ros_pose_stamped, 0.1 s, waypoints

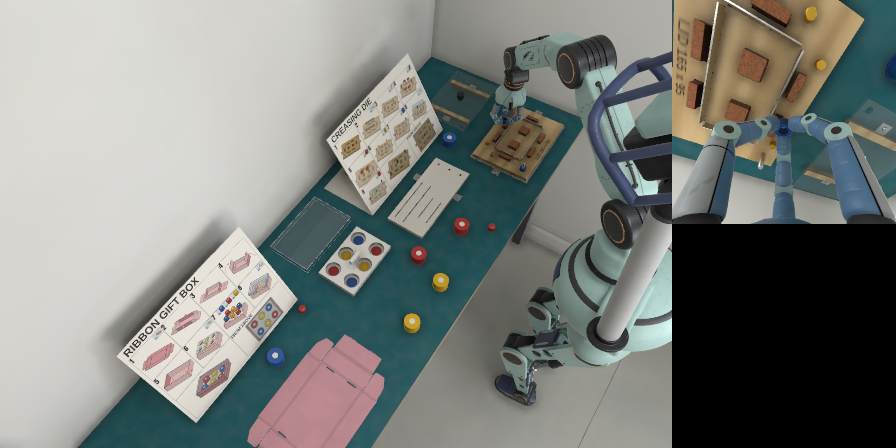R 448 -365 69, 0 1 -100, 100 -8 0, 14, tips 0 -14 145, 12 8 145, -14 8 145. Base. Camera 52 911 1443, 38 -39 -84, -80 -59 -8
pose: {position: {x: 0.4475, y: -0.3650, z: 0.0693}, orientation: {x: -0.733, y: -0.680, z: -0.001, w: 0.003}}
gripper: {position: 0.0137}
thumb: {thumb_x: 0.0000, thumb_y: -0.0143, thumb_z: 0.1448}
index: {index_x: 0.0118, index_y: 0.0075, index_z: 0.1448}
middle: {middle_x: -0.0142, middle_y: 0.0078, middle_z: 0.1454}
base: {forward: 0.0000, left: 0.0000, turn_left: 0.000}

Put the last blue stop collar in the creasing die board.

pose: {position: {x: 0.4511, y: -0.4648, z: 0.0693}, orientation: {x: -0.798, y: -0.603, z: 0.000, w: 0.000}}
gripper: {position: 0.0000}
thumb: {thumb_x: 0.0000, thumb_y: -0.0048, thumb_z: 0.1402}
index: {index_x: 0.0001, index_y: 0.0019, index_z: 0.1388}
middle: {middle_x: -0.0008, middle_y: 0.0000, middle_z: 0.1383}
base: {forward: 0.0002, left: 0.0001, turn_left: 0.000}
